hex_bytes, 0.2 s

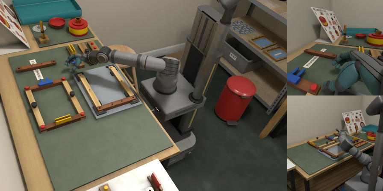R -265 913 1053, -64 69 -35, -48 0 88, 44, tips 12 11 104, 20 68 105, 5 68 105. Base. Camera 985, 9 71 70, 99 -13 0

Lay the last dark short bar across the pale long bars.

9049BC90F7F67E180C70E800800800800800800800800800800800800
